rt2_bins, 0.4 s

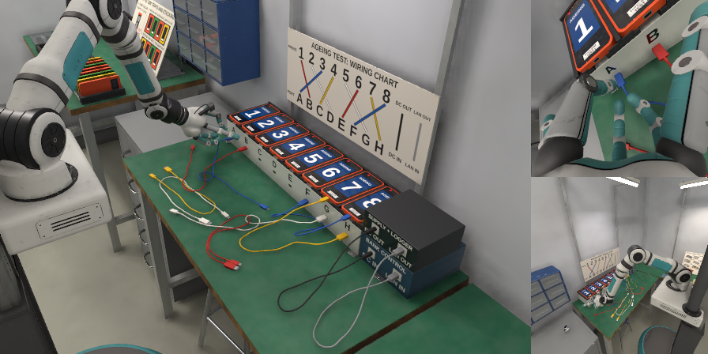R 635 366 69, 79 0 -61, -61 2 -79, 25, tips 0 -20 147, 112 -36 130, 12 17 147, -12 16 147, -112 -36 129. Base. Camera 38 -933 861, 42 71 -57, 85 -52 -1

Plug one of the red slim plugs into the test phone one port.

0 111 145 129 150 180 105 210 128 128 128 128 128 128 128 128 128 128 128 128 128 128 128 128 128 128
